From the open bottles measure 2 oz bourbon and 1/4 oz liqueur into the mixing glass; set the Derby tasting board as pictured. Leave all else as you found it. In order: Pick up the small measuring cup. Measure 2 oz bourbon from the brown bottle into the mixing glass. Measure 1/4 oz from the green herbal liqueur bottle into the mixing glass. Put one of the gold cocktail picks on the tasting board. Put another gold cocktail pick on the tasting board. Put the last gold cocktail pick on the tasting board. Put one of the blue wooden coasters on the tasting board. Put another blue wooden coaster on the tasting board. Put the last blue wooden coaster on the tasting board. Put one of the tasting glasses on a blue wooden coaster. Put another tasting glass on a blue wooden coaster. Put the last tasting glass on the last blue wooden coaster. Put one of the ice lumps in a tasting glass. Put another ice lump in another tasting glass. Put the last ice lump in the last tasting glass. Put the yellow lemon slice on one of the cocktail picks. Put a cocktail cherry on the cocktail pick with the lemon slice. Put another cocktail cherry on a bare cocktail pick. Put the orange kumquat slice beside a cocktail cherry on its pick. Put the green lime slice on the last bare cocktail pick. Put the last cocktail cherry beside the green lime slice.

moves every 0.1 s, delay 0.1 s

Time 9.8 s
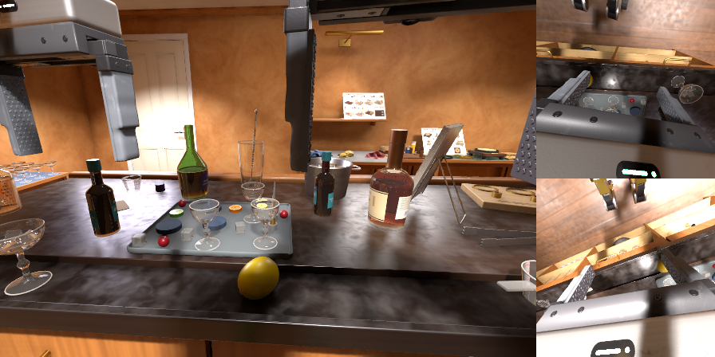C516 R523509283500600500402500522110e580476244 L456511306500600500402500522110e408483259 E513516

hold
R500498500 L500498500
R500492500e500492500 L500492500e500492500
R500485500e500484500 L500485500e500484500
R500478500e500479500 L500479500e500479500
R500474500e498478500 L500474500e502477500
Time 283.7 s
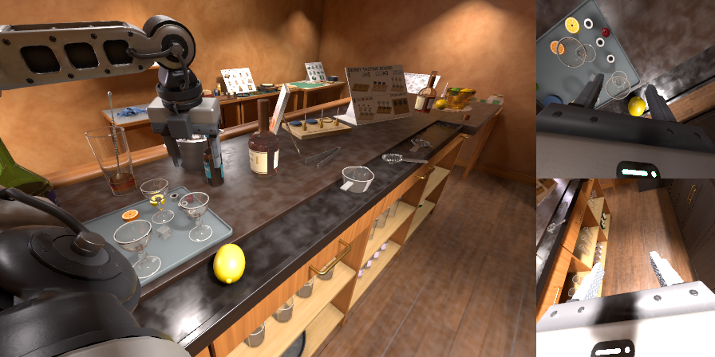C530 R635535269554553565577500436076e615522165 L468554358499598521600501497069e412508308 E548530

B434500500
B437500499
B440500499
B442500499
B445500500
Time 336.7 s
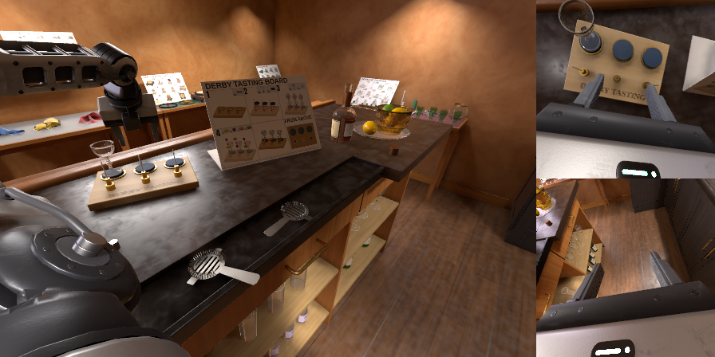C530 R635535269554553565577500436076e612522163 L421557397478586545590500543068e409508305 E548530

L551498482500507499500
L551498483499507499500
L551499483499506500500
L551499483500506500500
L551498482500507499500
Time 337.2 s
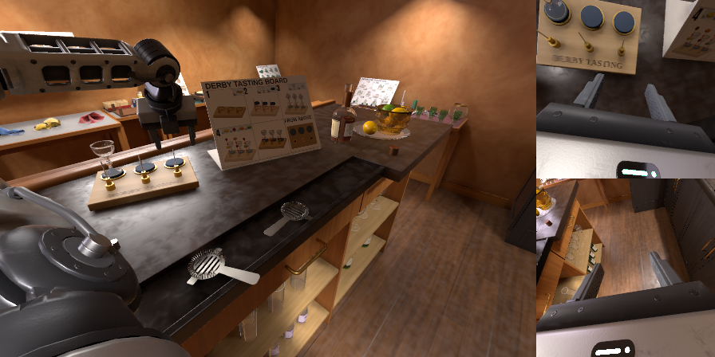C530 R635535269554553565577500436076e612522163 L448556388483586548595500533068e410506306 E548530

L551497482500507499500
L551498482499506500500
L551498483499506500500
L546499484500506500500
L537499487500505499500
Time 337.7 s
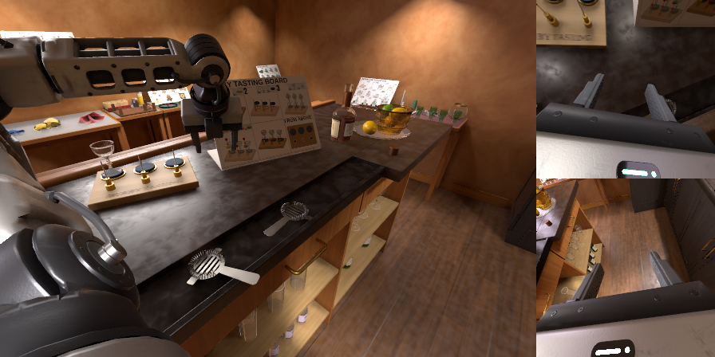C530 R635535269554553565577500436076e612522163 L475554379489587549598501522068e417510317 E548530

L525498491500503499500
L512499496
hold
hold
L500499501500501500500
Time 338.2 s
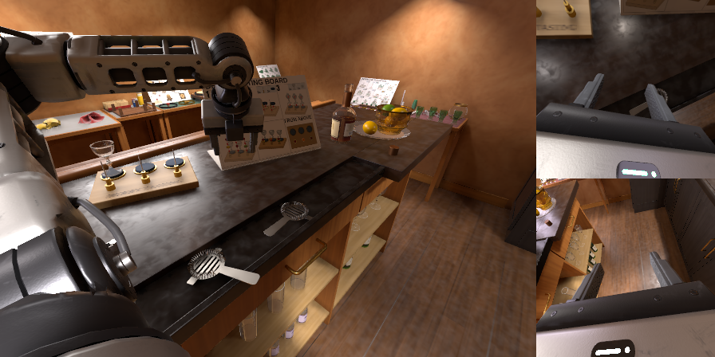C530 R635535269554553565577500436076e612522163 L484554376491587549598500518068e422509321 E548530

hold
L500500500
hold
B496500500
B490500500
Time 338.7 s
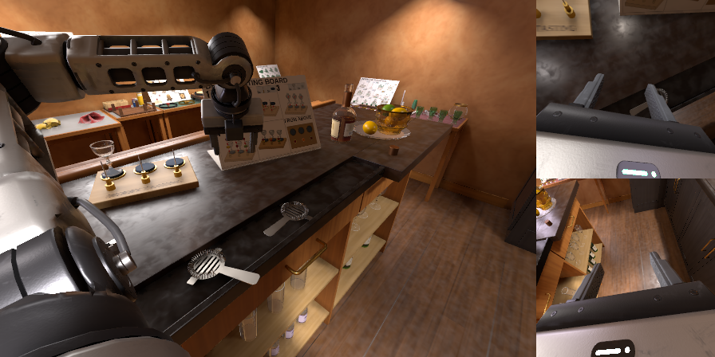C530 R635535269554553565577500436076e612522163 L484554376491587549598500517068e422509321 E548530

B484500501
B479500501
B474500501
B469500501
B465500501
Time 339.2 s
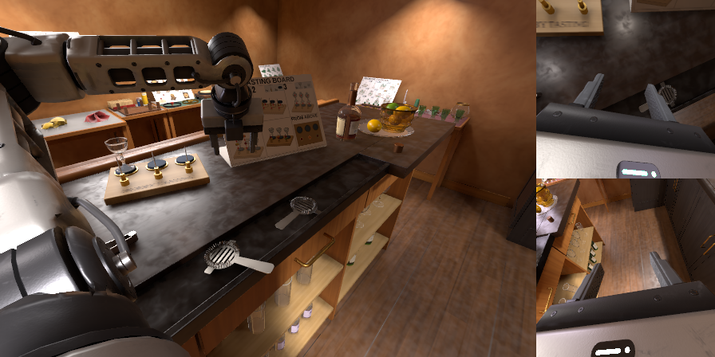C530 R635535269554553565577500436076e613522164 L484554376491587549598500517068e423509322 E548530

B460500501
B456500501
B451500502
B447500502
B443500502
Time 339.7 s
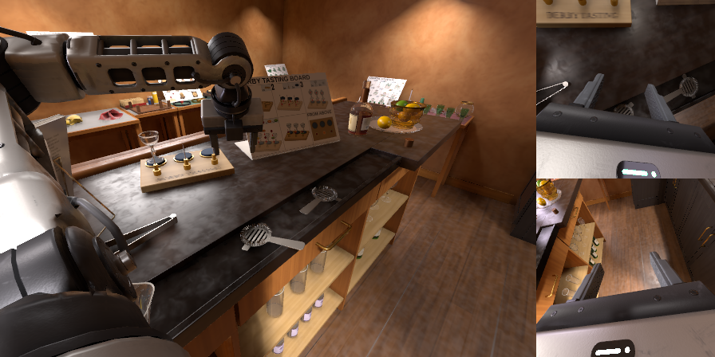C530 R635535269554553565577500436076e614522165 L484554376491587549598500517068e424509323 E548530

B440500502
B437500502
B435500502
B432499502
B429499503
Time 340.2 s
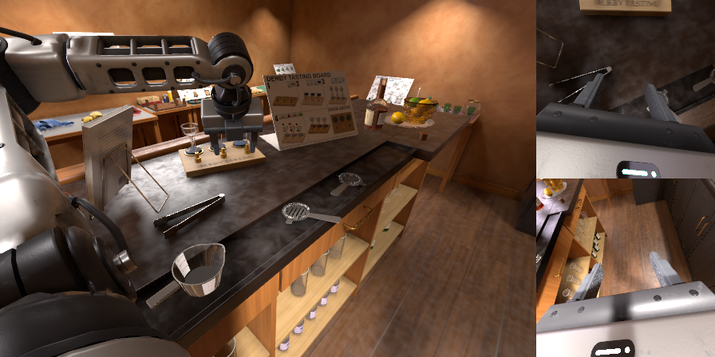C530 R635535269554553565577500436076e615522165 L484554376491587549598500517068e425509324 E548530

B427500503
B426500503
B426500502
B425500502
B424500502
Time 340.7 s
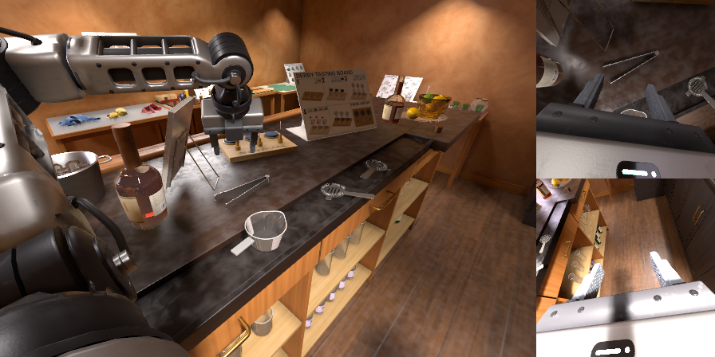C530 R635535269554553565577500436076e615522165 L484554376491587549598500517068e425509324 E548530

B424500503
B424500503
B425500503
B426500502
B428500502
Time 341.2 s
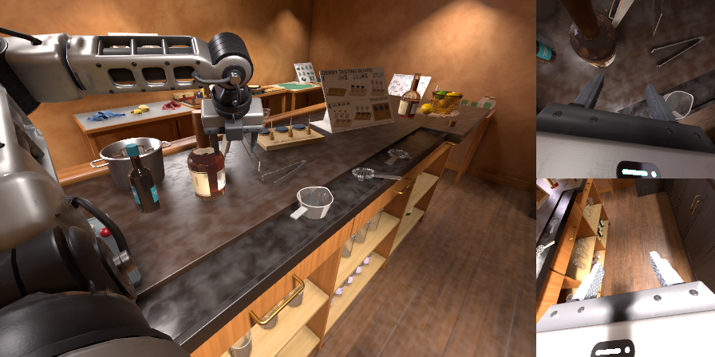C530 R635535269554553565577500436076e615522165 L484554376491587549598500517068e425509324 E548530

B430499502
B432499503
B434500502
B437500502
B440500502
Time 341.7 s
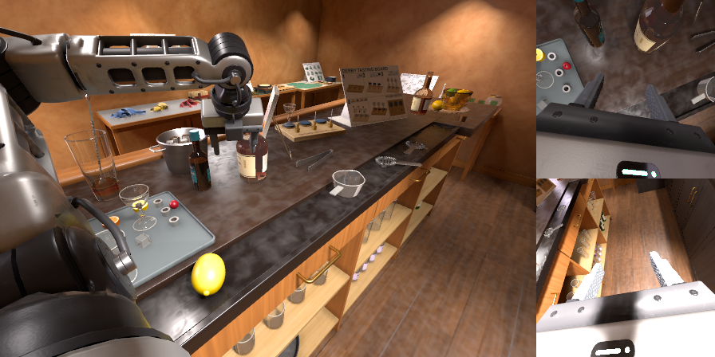C530 R635535269554553565577500436076e615522165 L484554376491586549598500517068e424509324 E548530

B444500502
B448500502
B452500502
B455500502
B460500501
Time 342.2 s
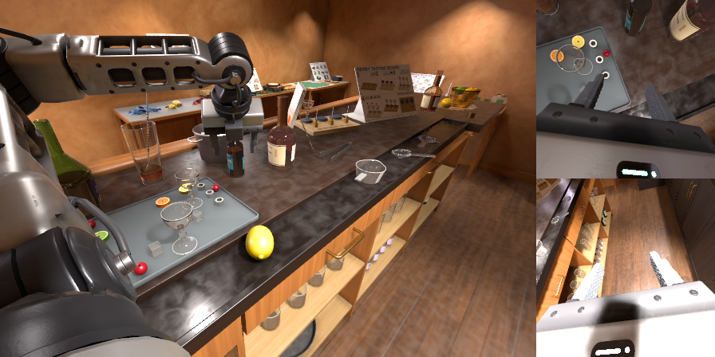C530 R635535269554553565577500436076e614522164 L484554376491586549599500517068e424509323 E548530

B465500501
B470500501
B475500501
B480500500
B485500500
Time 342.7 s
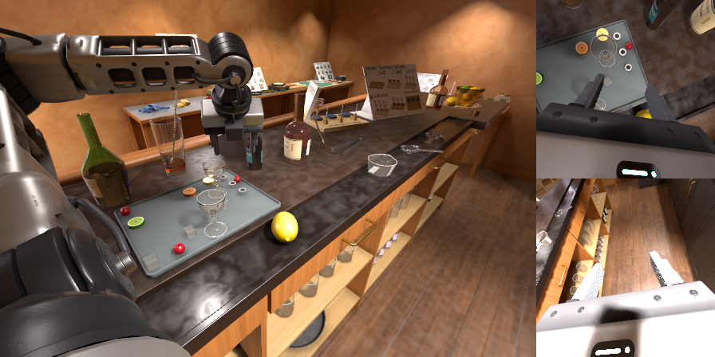C530 R635535269554553565577500436076e613522164 L484554376491586549599500517068e423509322 E548530

B490500500
hold
hold
hold
hold
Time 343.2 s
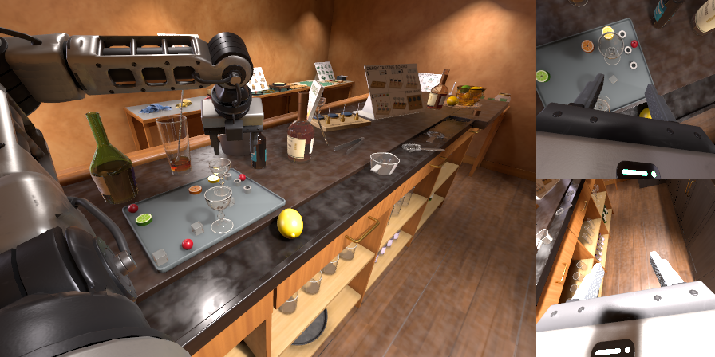C530 R635535269554553565577500436076e612522163 L484554376491587549598500517068e422509321 E548530

hold
L492505511500502500506
L484510523500505500500
L477514533500507500500
L473516537500507500500
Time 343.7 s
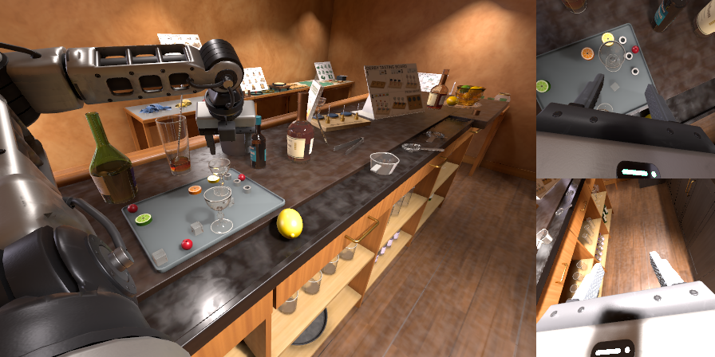C530 R635535269554553565577500436076e612522163 L479557382494587550599500513068e420513321 E548530

L475515535500507500500
L481511527500506500500
L490506515
L496502505
hold
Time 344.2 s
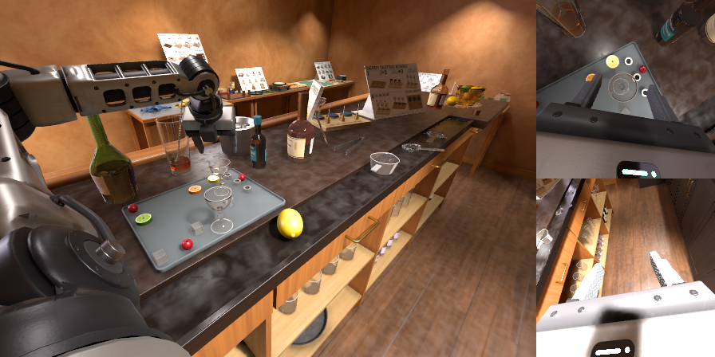C530 R635535269554553565577500436076e612522163 L470562396499587550600500503074e417517320 E548530

hold
hold
hold
L501507500
L502515500
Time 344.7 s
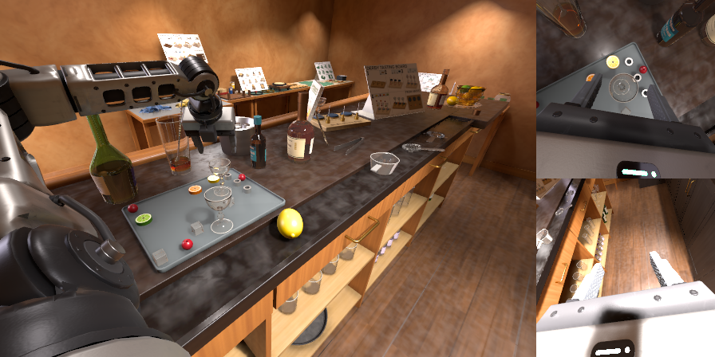C530 R635535269554553565577500436076e612522163 L470562396498587550600500504074e417517320 E548530

L502520500
L501519500
L500517500
L500515500
L500509500
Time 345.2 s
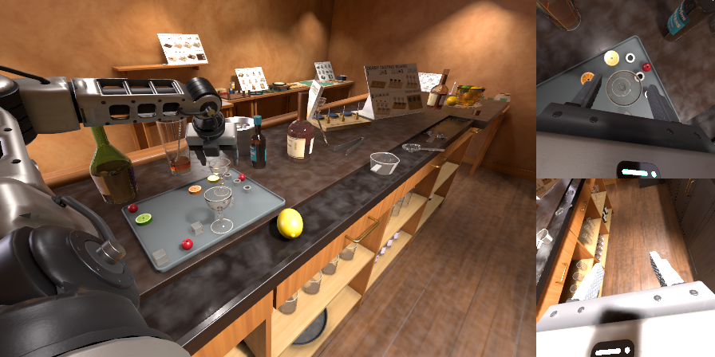C530 R635535269554553565577500436076e612522163 L470572396498587550600500503074e417518321 E548530

hold
hold
L500499500500500500478
hold
hold
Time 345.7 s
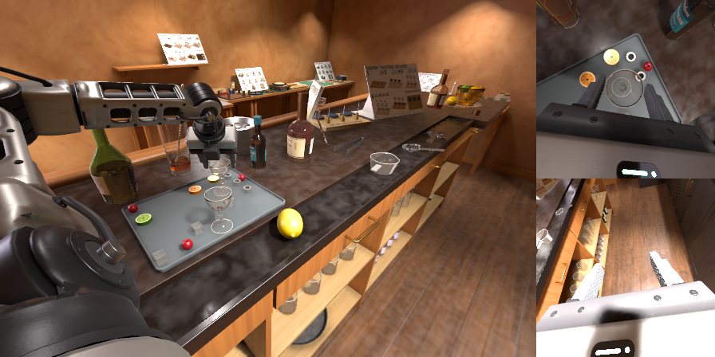C530 R635535269554553565577500436076e612522163 L470573396498587550600500504056e417519321 E548530

hold
hold
hold
L500493500
L500486499
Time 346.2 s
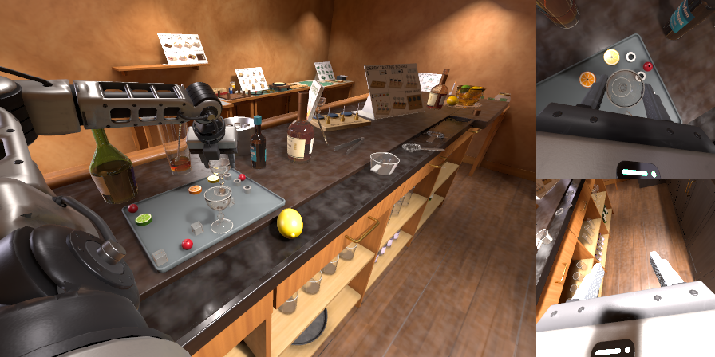C530 R635535269554553565577500436076e612522163 L470573396498587550600500504057e417519321 E548530

L503481493
L506478485500498500500
L510472476500497500500
L514467468500496500500
L516464464500495500500
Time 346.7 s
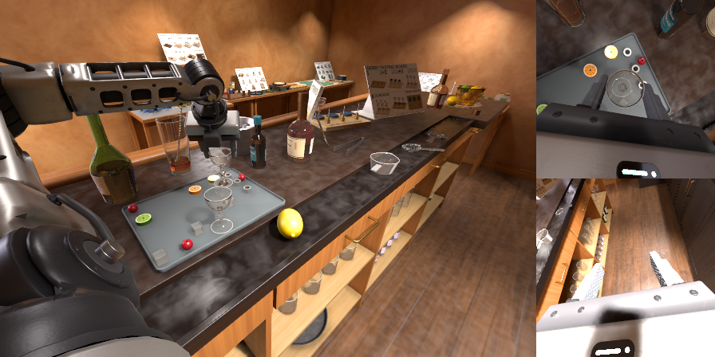C530 R635535269554553565577500436076e612522163 L473561388497587550600500506057e416515319 E548530

L515465465500495500500
L512471470500496500500e504484496
L510478477
L506487487499499500500
hold
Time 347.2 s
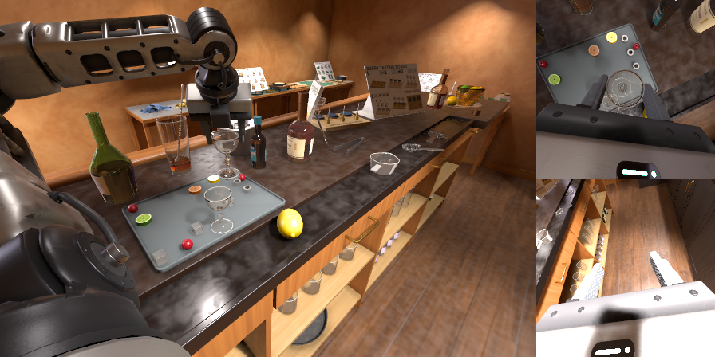C530 R635535269554553565577500436076e612522163 L480546373494586550599500513057e418508317 E548530

hold
hold
hold
B503500500
B508500500
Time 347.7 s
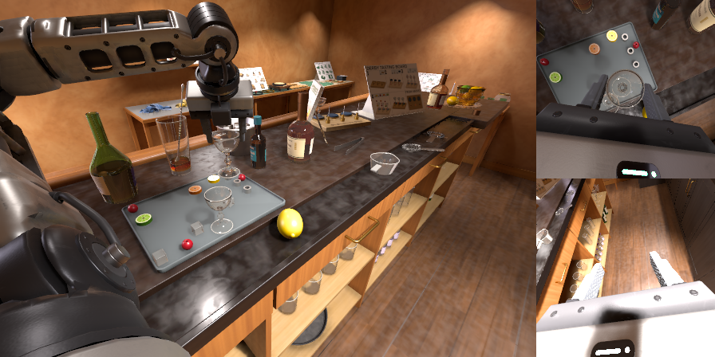C530 R635535269554553565577500436076e612522163 L480546372493587549599500513057e418507317 E548530

B513500500
B518500500
B524500500
B529500500
B534500500
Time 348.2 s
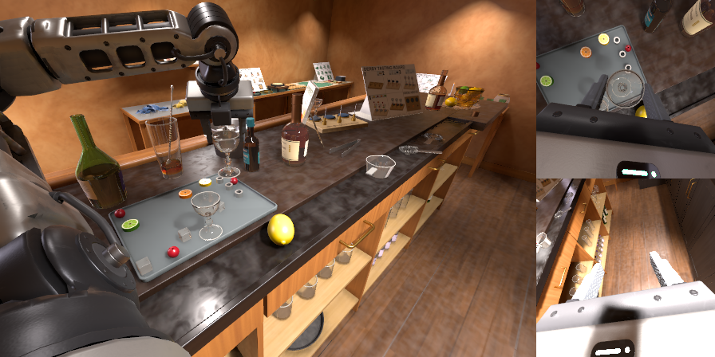C530 R635535269554553565577500436076e611522162 L480545372494587550599500513057e417507316 E548530

B539500501
B543500501
B547500500
B552500500
B556500500
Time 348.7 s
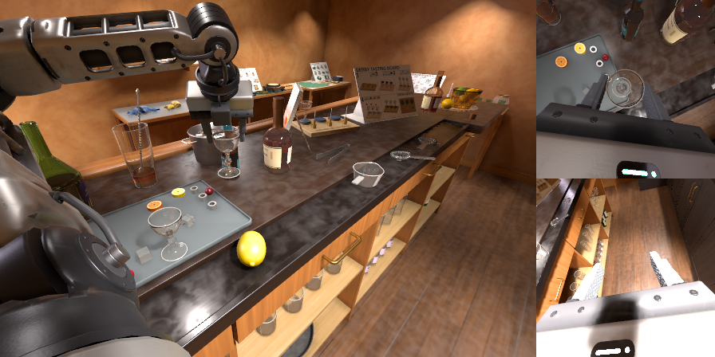C530 R635535269554553565577500436076e610522161 L480546372494587550599500513057e416507315 E548530

B559500501
B562500501
B565500500
B568500500
B570500500
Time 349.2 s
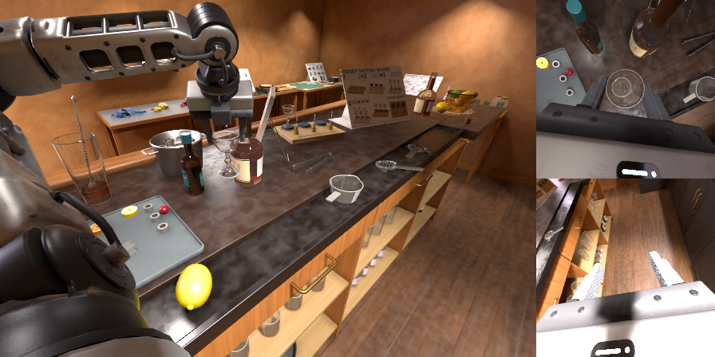C530 R635535269554553565577500436076e609522160 L480546372493587549599500513057e416507315 E548530

B572500501
B574500501
B575500501
B576500500
B576500500
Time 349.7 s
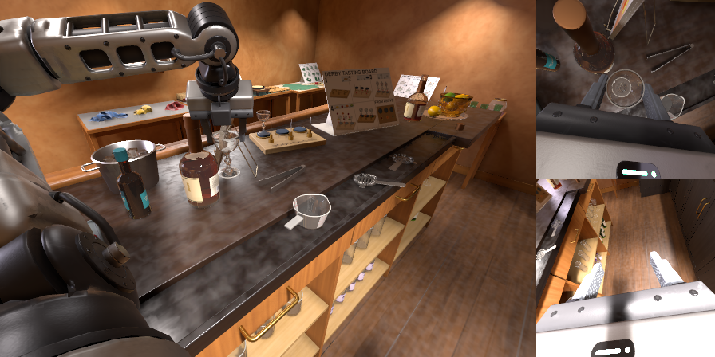C530 R635535269554553565577500436076e609522160 L480546372493587549599500513057e415507314 E548530

B576500500
B575500501
B574500501
B573500501
B572500500
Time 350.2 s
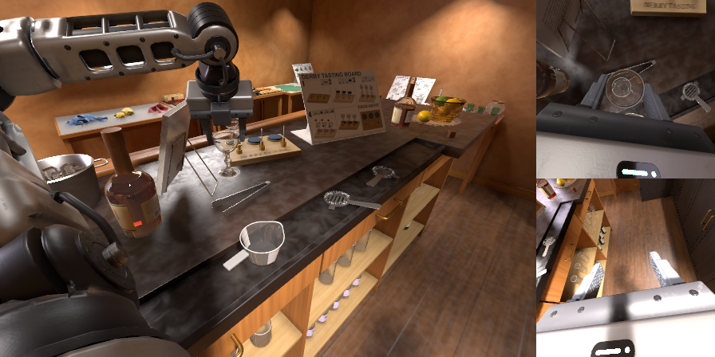C530 R635535269554553565577500436076e609522160 L480546372493587549599500513057e415507314 E548530

B570500500
B568500500
B565500501
B562500501
B558500500
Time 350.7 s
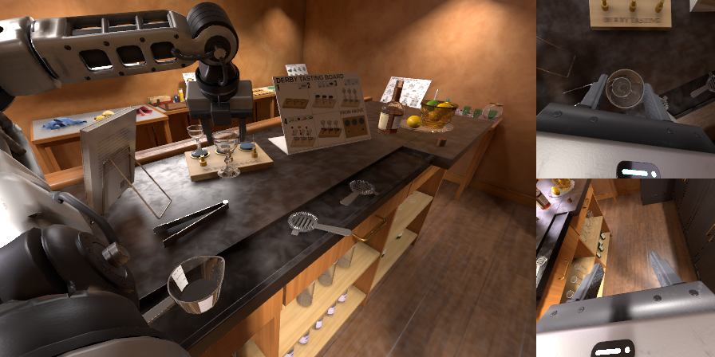C530 R635535269554553565577500436076e609522160 L480546372493587549599500513057e416507315 E548530

B555500500
B551500500
B547500501
B542500500
B538500500
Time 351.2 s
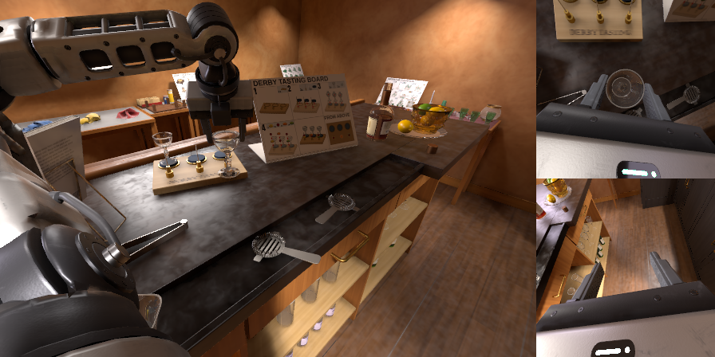C530 R635535269554553565577500436076e610522161 L480546372493587549599500513057e416507315 E548530

B533500500
B528500501
B523500500
B517500500
B512500500
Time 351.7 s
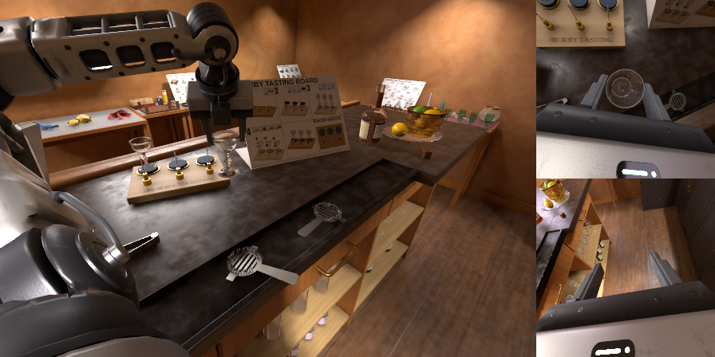C530 R635535269554553565577500436076e611522162 L480546372493587549599500513057e417507316 E548530

B507500500
hold
hold
hold
L490499509500499500500
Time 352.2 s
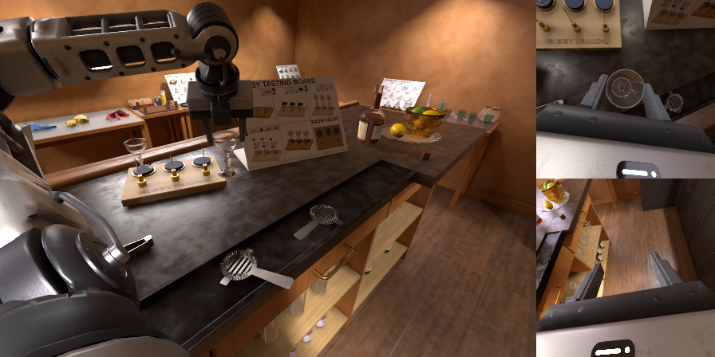C530 R635535269554553565577500436076e612522163 L480546372493587549599500513057e418507317 E548530

L480498520500497500500
L470497529500496500500
L464497534500496500500
L461497536500495500500
L461496537501495501500
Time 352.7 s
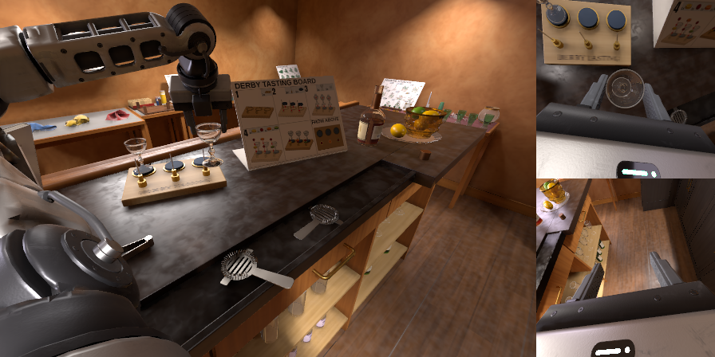C530 R635535269554553565577500436076e612522163 L467544385491587548598500519057e415510316 E548530

L461496537501495501500
L461496537500495500500
L461496538500495500500
L461496538501495501500
L461496537501495501500
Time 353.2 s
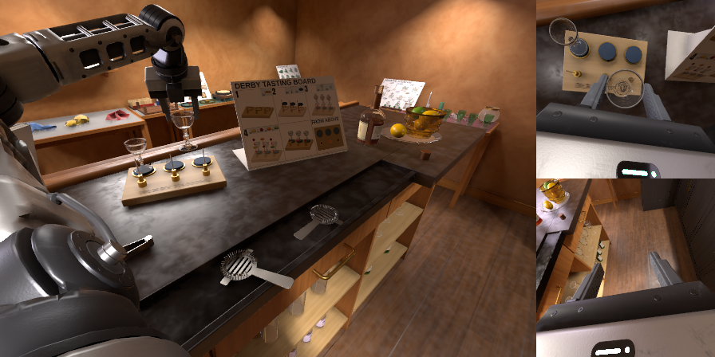C530 R635535269554553565577500436076e612522163 L446543405487587547596500528057e417512318 E548530

L461497537501495500500
L463506535501495500500
L468516532501496500500
L479532522501497501500
L490543511
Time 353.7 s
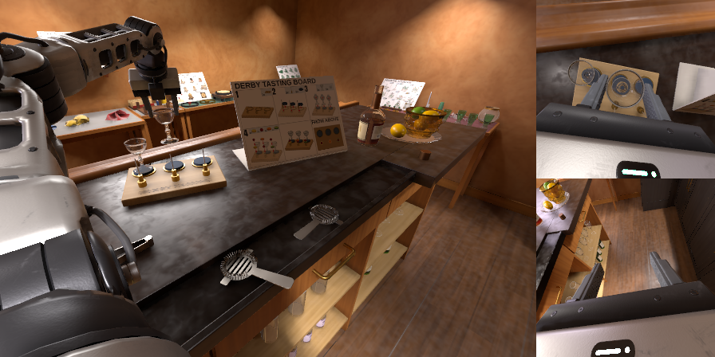C530 R635535269554553565577500436076e612522163 L426547423483587546593500536057e426512326 E548530

L497543504
L500534501
L501519500
hold
hold
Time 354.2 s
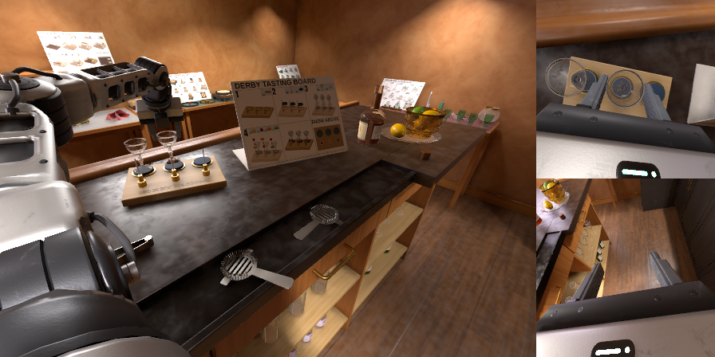C530 R635535269554553565577500436076e612522163 L425564424482586547593500536057e424521327 E548530

hold
hold
hold
hold
hold
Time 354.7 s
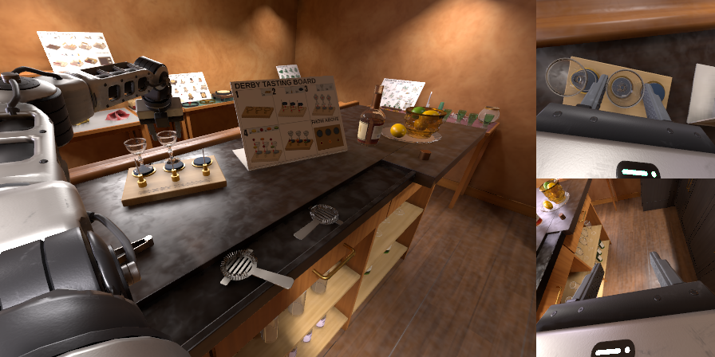C530 R635535269554553565577500436076e612522163 L425563424482586547593500536057e424521327 E548530

hold
L500500500
L501502500
L501504500
L501506500
